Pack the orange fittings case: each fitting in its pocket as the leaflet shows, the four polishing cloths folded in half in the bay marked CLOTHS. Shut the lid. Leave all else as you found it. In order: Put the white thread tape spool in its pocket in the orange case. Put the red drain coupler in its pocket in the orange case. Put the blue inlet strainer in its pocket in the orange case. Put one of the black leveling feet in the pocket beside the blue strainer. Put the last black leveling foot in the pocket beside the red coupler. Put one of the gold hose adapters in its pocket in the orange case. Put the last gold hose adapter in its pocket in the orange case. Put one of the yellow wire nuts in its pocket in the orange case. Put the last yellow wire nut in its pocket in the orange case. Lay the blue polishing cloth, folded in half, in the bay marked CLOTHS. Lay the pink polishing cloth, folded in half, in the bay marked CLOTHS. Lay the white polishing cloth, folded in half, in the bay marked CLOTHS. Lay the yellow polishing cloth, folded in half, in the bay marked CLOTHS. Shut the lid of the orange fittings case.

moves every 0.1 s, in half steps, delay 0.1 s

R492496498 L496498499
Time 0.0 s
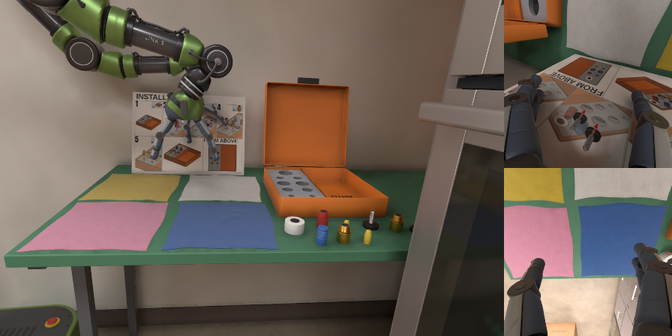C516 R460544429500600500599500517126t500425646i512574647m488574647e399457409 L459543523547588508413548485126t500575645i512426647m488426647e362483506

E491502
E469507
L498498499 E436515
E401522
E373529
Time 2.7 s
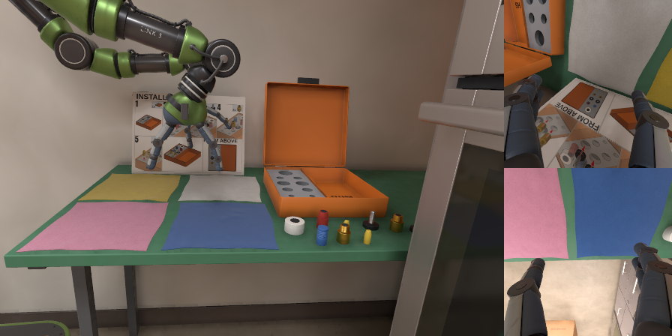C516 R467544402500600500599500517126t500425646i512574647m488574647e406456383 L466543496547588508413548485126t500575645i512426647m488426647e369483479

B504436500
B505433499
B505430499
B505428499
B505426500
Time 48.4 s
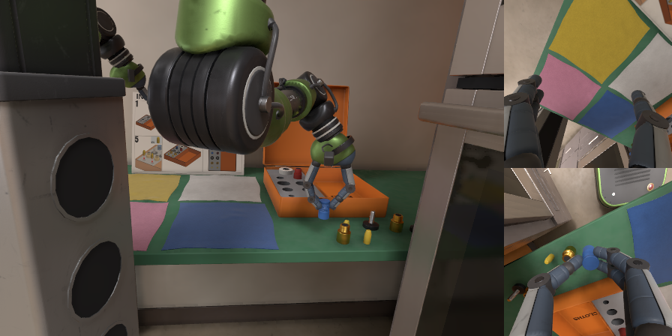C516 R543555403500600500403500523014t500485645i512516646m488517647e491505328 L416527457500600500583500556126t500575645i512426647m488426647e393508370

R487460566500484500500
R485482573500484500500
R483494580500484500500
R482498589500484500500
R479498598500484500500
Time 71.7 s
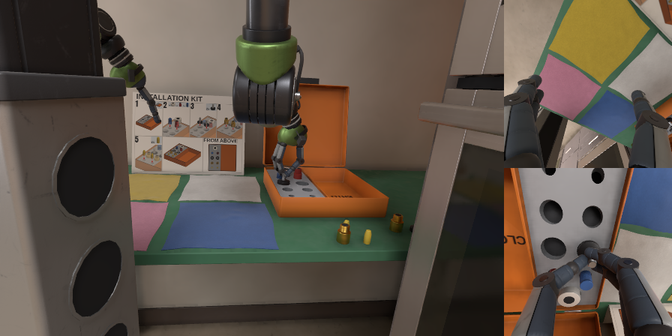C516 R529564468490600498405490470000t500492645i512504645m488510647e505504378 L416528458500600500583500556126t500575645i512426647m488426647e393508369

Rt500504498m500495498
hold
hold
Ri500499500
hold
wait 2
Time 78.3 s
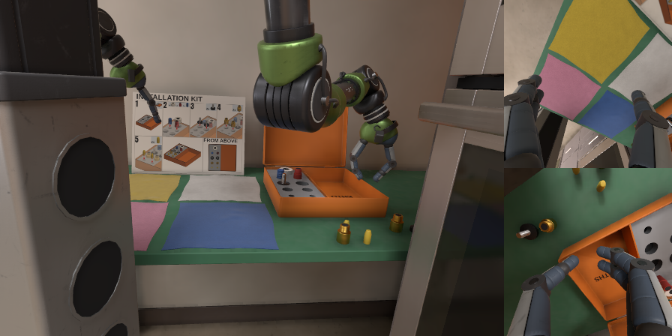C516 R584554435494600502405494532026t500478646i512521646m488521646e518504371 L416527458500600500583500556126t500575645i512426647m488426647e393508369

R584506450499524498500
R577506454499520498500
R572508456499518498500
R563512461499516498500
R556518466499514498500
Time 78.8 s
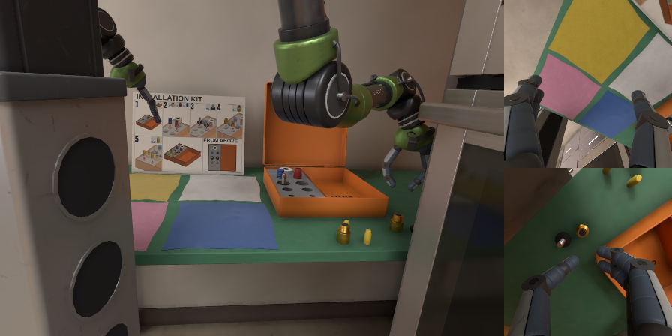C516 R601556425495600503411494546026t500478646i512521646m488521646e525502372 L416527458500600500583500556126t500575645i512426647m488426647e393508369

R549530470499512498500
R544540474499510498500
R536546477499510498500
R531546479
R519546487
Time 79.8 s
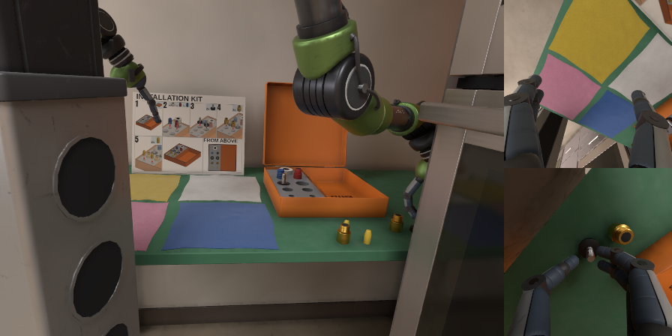C516 R612574419496600503415495553026t500478646i512521646m488521646e533499375 L416527458500600500583500556126t500575645i512426647m488426647e393508369

hold
hold
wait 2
R497498499500502500500
hold
hold
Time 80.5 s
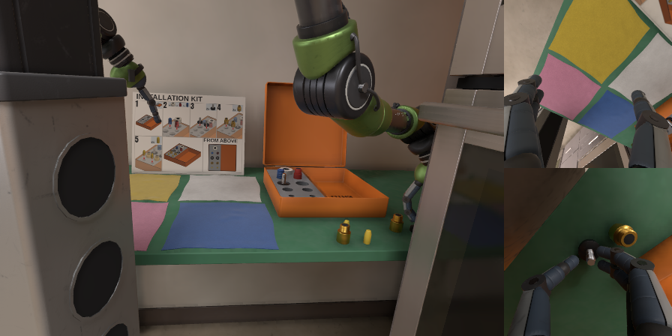C516 R612575419496600503415495553026t500478646i512521646m488521646e533499375 L416527457500600500583500556126t500575645i512426647m488426647e393508369

R497496499
hold
hold
hold
R497502497t500504500i500496500m500496500
Rt500505500i500495500m500495500
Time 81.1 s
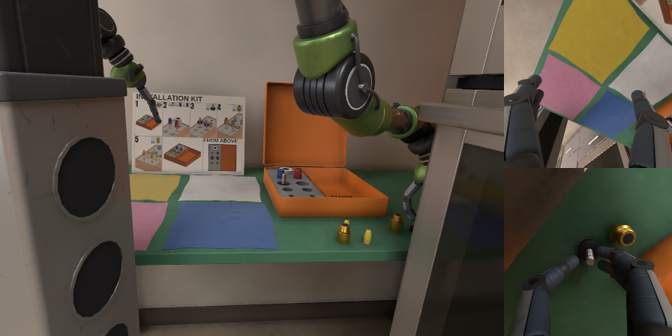C516 R612575419496600503416495553025t500479646i512520646m488521646e533499375 L416527458500600500583500556126t500575645i512426647m488426647e393508369

R495502498t500505500
R497500499t500505500i500495500m500495500
Rt500505500i500495500m500495500
Rt500505500i500495500m500495500
Rt500505500i500495500m500495500
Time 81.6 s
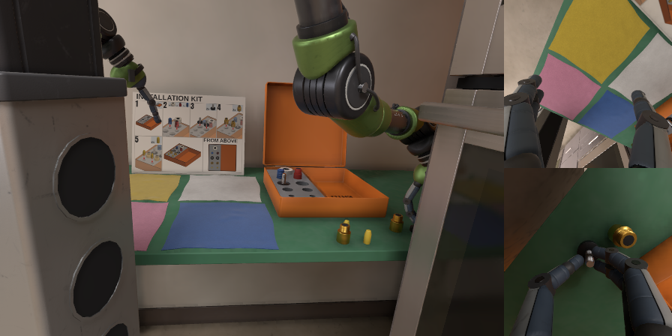C516 R611576419496600503416495553009t500487646i512513647m488513647e533499375 L416527458500600500583500556126t500575645i512426647m488426647e393508369

Rt500505500i500495500m500495500
Rt500503500i500495500m500495500
Rt500500499i500500499m500495500
Rt500504498i500497499m500498499
Rt500508497i500495498m500497498
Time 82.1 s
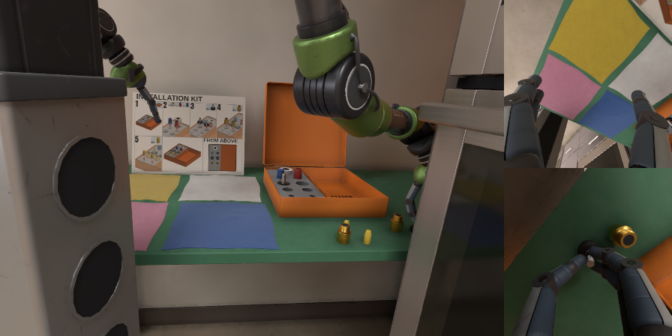C516 R611576419496600503416495553003t500489646i512510647m488509647e533499375 L416527458500600500583500556126t500575645i512426647m488426647e393508369

Rt500509497i500494498m500497498
Rt500506497i500495498
R497486499t500506498m500496498
R497468499
R497448499t500506498
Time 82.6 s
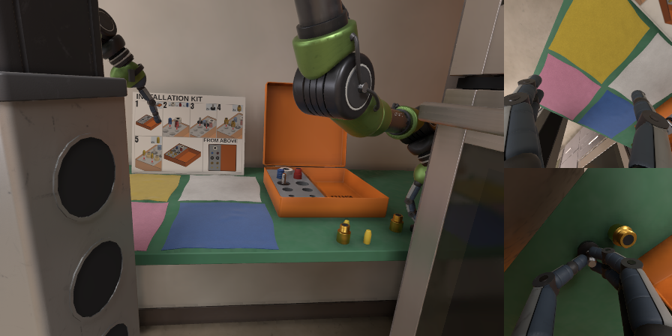C516 R611574419496600503416495554001t500491645i512510647m488509646e532499375 L416527458500600500583500556126t500575645i512426647m488426647e393508369

R497436497500498500500
R494426500i500494498
R491420503500494500500m500495498
R477418514500490500500
R464422525500484500500t500507497
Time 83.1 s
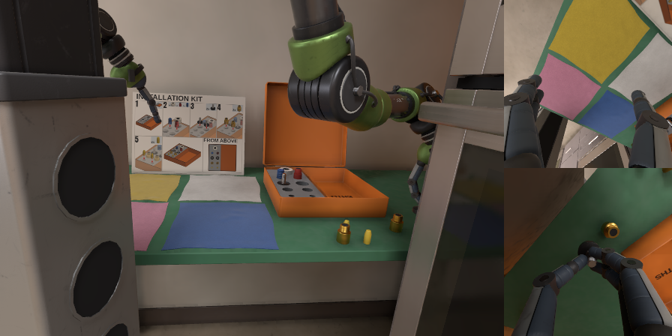C516 R610559420496600503414496551001t500491645i512510647m488509646e530500373 L416527457500600500583500556126t500575645i512426647m488426647e393508369

R449440535500480500500i500494497
R440466542500478500500t500508496i500493497m500494497
R431486545501478502500
R425496551501476502500m500494498
R415498559501476502500t500507497
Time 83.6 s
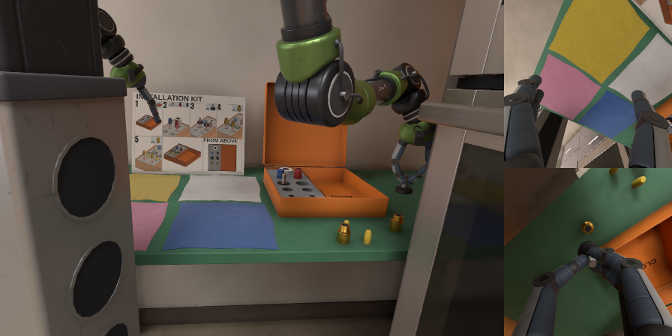C516 R598552429496600502407495537000t500492645i512509646m488509646e524502373 L416527458500600500583500556126t500575645i512426647m488426647e393508369

R408500564500476500500
R403498569500476500500
R400498571500476500500
R398498571501476502500
R396498572501478502500
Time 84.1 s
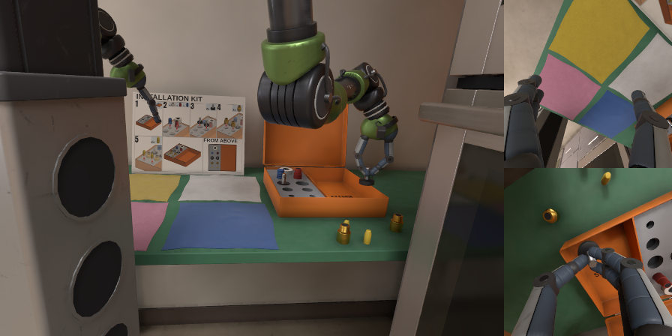C516 R578552444496600501402496520000t500492645i512509646m488509646e517503374 L416527458500600500583500556126t500575645i512426647m488426647e393508369

R400498571503478501500
R403498569502478499500
R412498562500480500500
R417498558500482500500
R425498551501482502500
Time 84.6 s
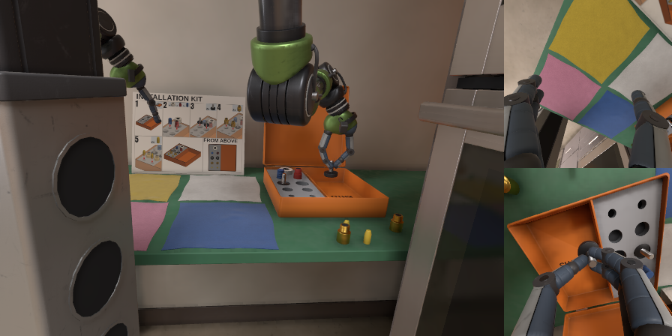C516 R556552459496600500400496504000t500492645i512509646m488509646e512503378 L416527458500600500583500556126t500575645i512426647m488426647e393508369

R433498546501484502500
R444504539501484502500
R452518533501488502500
R460532526503488501500
R467542522502490499500
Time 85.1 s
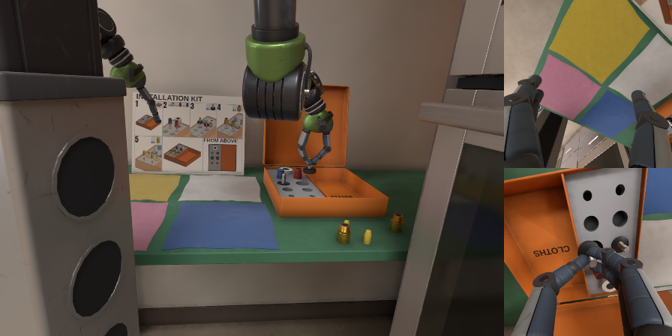C516 R546554467495600500400495495000t500492645i512509646m488509646e510502382 L416527458500600500583500556126t500575645i512426647m488426647e393508369

R477536514
R487522506
hold
hold
hold
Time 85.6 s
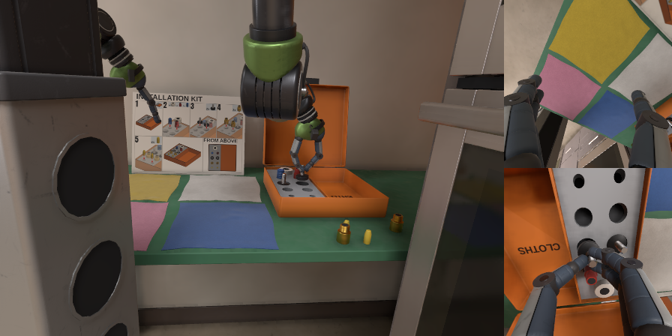C516 R543559469496600500400496491000t500492645i512509646m488509646e509502383 L416527458500600500583500556126t500575645i512426647m488426647e393508369

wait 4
R501500497
hold
hold
R499498498
hold
R499498498501500502500
R502500499500500506500
R507504502502500512500
R509506501503500514500
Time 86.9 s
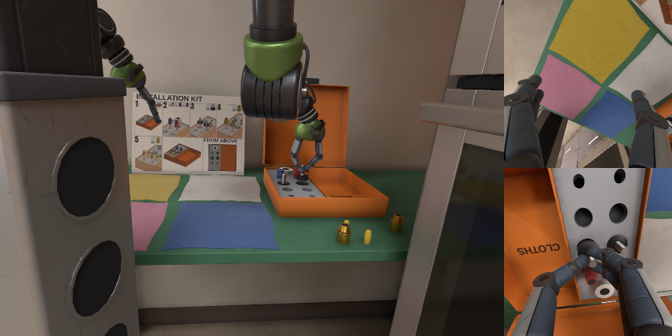C516 R544560469494600500401494491000t500492645i512509646m488509646e510501383 L416527458500600500583500556126t500575645i512426647m488426647e393508369

R506510500502500512500
R504510499
R501510497
R499508498
hold
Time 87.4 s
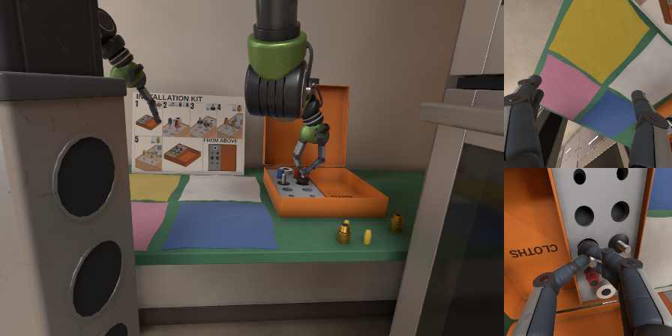C516 R545562469487599501401488491000t500492645i512509646m488509646e511501384 L416527458500600500583500556126t500575645i512426647m488426647e393508369

R499504498
R499506498
R499508498
R499508498
R499508498
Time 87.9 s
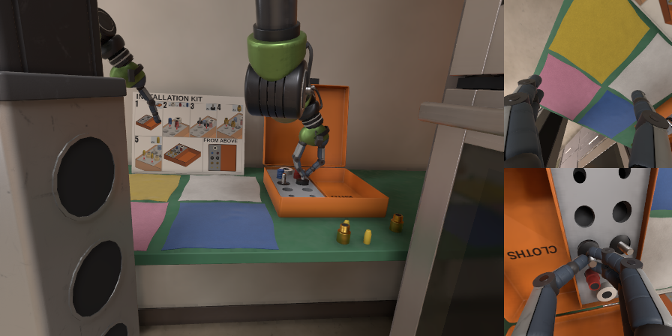C516 R545564469487599501401488491000t500492645i512509646m488509646e511501384 L416528458500600500583500556126t500575645i512426647m488426647e393508369

R499508498
R499508498
R499508498
R499508498
R499508498
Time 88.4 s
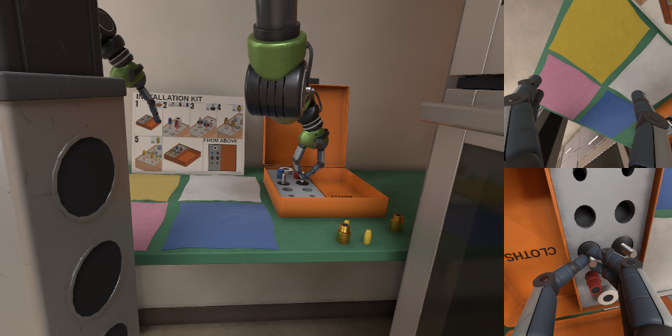C516 R545566469487599501401488491000t500492645i512509646m488509646e511501384 L416527458500600500583500556126t500575645i512426647m488426647e393508369

R499508498
R499506498
R499504498
hold
hold
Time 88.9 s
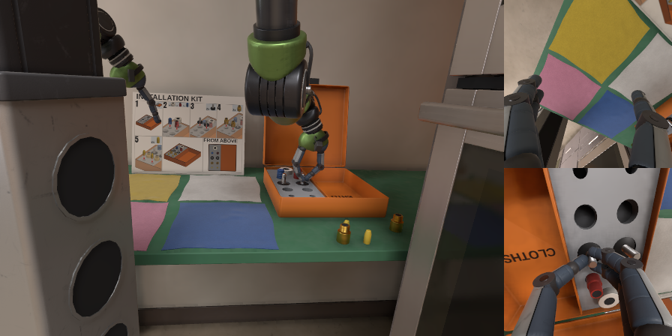C516 R545567469488599501401488491000t500492644i512509646m488509646e511501384 L416528457500600500583500556126t500575645i512426647m488426647e393508369

hold
Rt500502499i500498499m500498499
Rt500493500i500505500m500506500
Rt500488501i500510500m500511500
Rt500487501i500510500m500511500
Rt500492501i500508500
Ri500504500m500503500
Ri500501500
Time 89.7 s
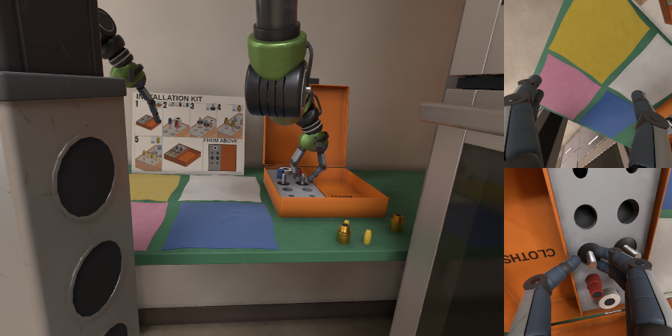C516 R545568469487599501401488491024t500479646i512520646m488520646e511501384 L416528458500600500583500556126t500575645i512426647m488426647e393508369

hold
R499490498
R499480498
R499472498
R499468498
R499468498
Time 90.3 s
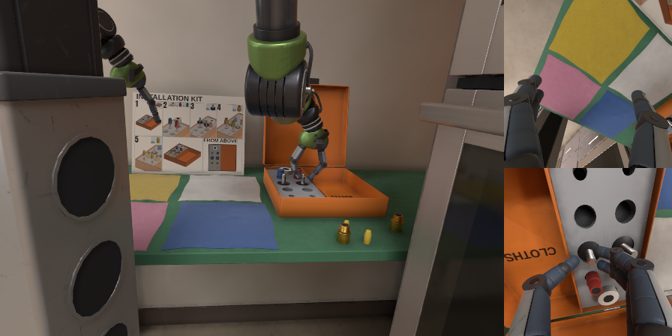C516 R545564469488599501401488491024t500479646i512520646m488520646e511501384 L416528458500600500583500556126t500575645i512426647m488426647e393508369

R499470498
R499478498
hold
hold
hold
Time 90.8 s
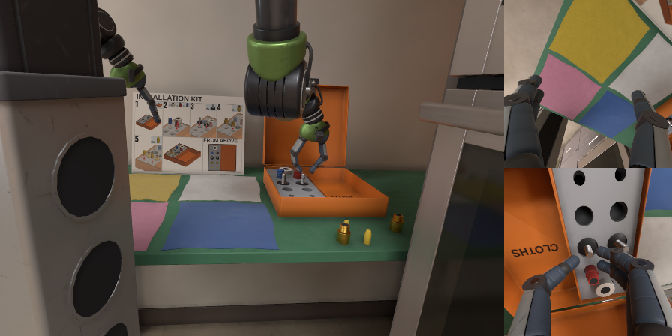C516 R545560469488599501401488491024t500479646i512520646m488520646e511501384 L416528458500600500583500556126t500575645i512426647m488426647e393508369

R501486485499504496500t500496500i500504500m500504500
R503472467497508492500t500494500i500506500m500506500
R506464449497512491500
R508466438497516491500
R511478427497520492500
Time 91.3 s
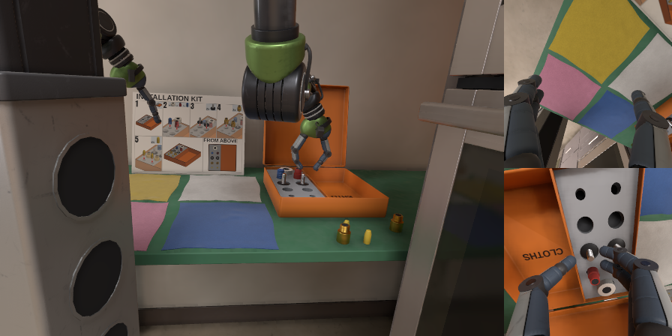C516 R546555463492600500400492497035t500473646i512526646m488526646e509503379 L416528458500600500583500556126t500575645i512426647m488426647e393508369

R514490417499522496500
R516498406499524498500
R519502396500524500500
R523502388498526501500
R523504384498528501500
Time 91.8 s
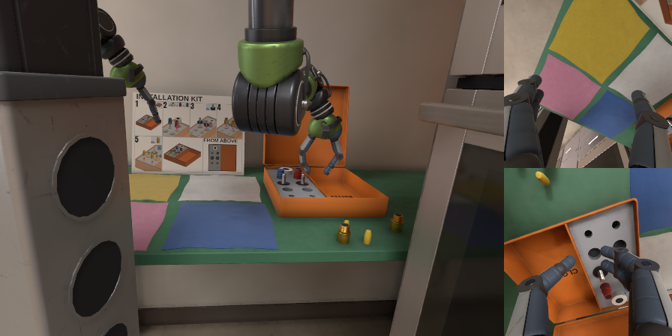C516 R550554441494600501402494517036t500473646i512526646m488526646e506507364 L416527458500600500583500556126t500575645i512426647m488426647e393508369

R523506384498528501500
R523508384500528500500
R521510389500526500500
R521510395499524498500
R519512409497520499500
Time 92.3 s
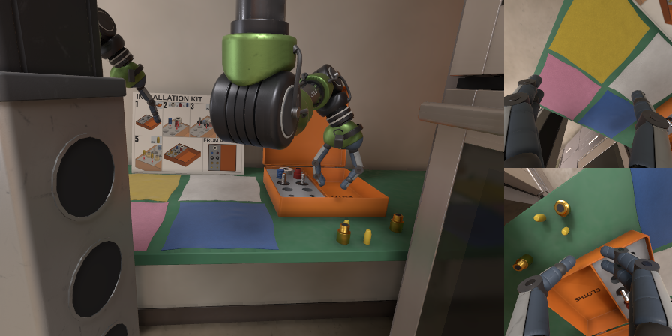C516 R554556420494600503406493534036t500473646i512526646m488526646e500508348 L416527457500600500583500556126t500575645i512426647m488426647e393508370

R517514420497518499500
R513528434499514498500
R508542444499512498500
R508552455499510498500
R504554463
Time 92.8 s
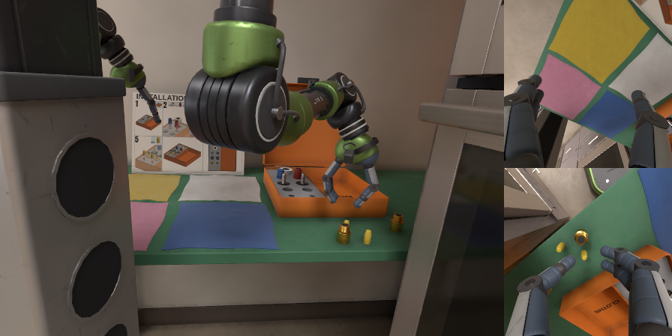C516 R557563406495600502410494544036t500473646i512526646m488526646e495507341 L416527458500600500583500556126t500575645i512426647m488426647e393508370

R504550475499504498500
R500548487
R501546496
R499542498
R499528498
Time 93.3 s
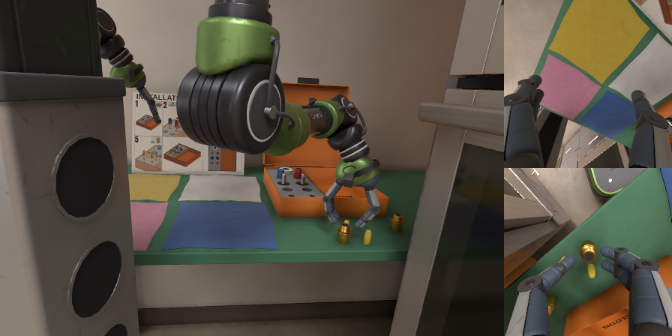C516 R558573403495600502411495545036t500473646i512526646m488526646e494507340 L416528458500600500583500556126t500575645i512426647m488426647e393508370

R499514498
hold
hold
hold
Rt500505500i500496500m500495500
hold
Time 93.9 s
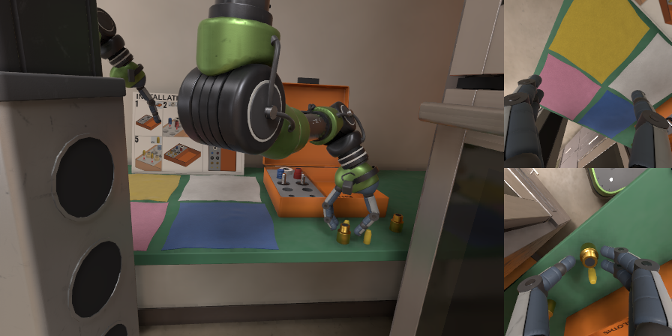C516 R558575403496600502411495545035t500474646i512526646m488525646e494507340 L416527458500600500583500556126t500575645i512426647m488426647e393508370

R497498499500502500500t500505500i500496500
Rt500505500i500496500m500495500
Rt500505500i500496500
Rt500505500i500496500m500496500
Rt500505500i500496500m500495500
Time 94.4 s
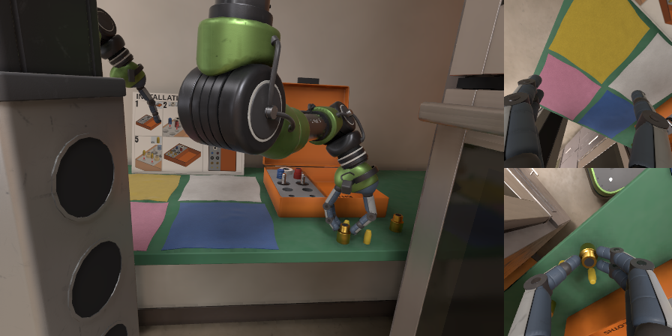C516 R558575403496600502411495546020t500482646i512519646m488518646e494507340 L416527458500600500583500556126t500575645i512426647m488426647e393508370

Rt500505500i500496500
R499500498t500506500i500496500m500495500
Rt500500499i500496500m500501500
Rt500503499i500499500m500499500
R499500498t500507497i500497498m500496498
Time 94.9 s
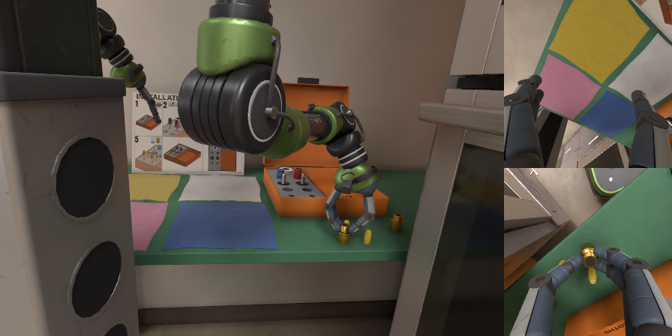C516 R558575403496600502411495546014t500484646i512516647m488516647e494507340 L416527458500600500583500556126t500575645i512426647m488426647e393508370

Rt500510497i500495498m500493498
Rt500508497
R499486498
R499468498i500494498
R499448498m500493497
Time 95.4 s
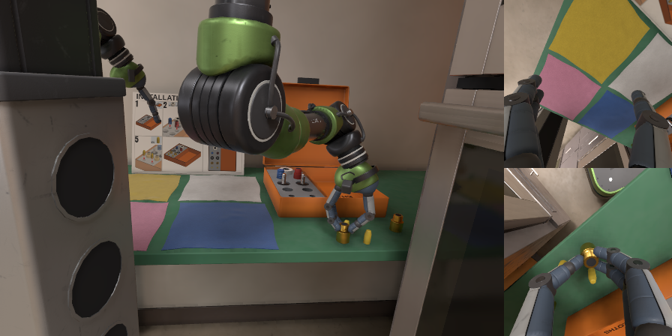C516 R558573403495600502411495546012t500487645i512516646m488516647e494507340 L416528458500600500583500556126t500575645i512426647m488426647e393508370

R499434498
R497424503500498500500t500508497i500493498m500492497
R493416511500494500500t500509496i500492497m500491497
R486418526500488500500t500510496
R478426541500482500500
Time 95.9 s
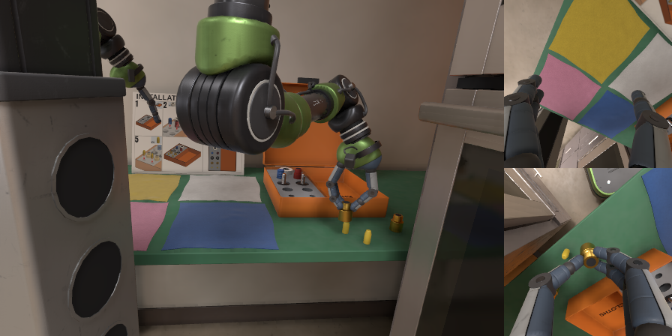C516 R557558405496600502410495543011t500487645i512516646m488515646e494507340 L416527457500600500583500556126t500575645i512426647m488426647e393508370

R468446555500476500500
R462470566500472500500
R455488579501468502500
R452496587501466502500
R446498595501462502500
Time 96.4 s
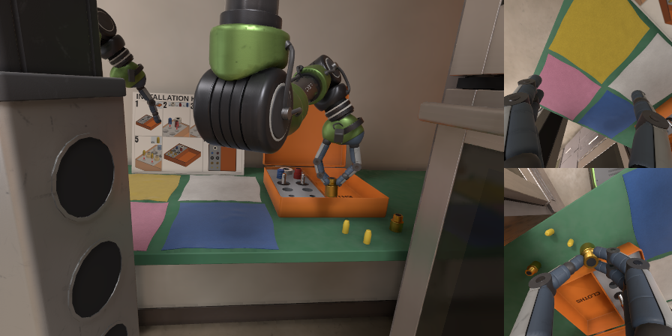C516 R549551419495600501403495524011t500487645i512516646m488515646e499508345 L416527458500600500583500556126t500575645i512426647m488426647e393508370

R445498599500462500500
R444498600500462500500
R447498597503464501500
R450498587503468501500
R455498577503472501500
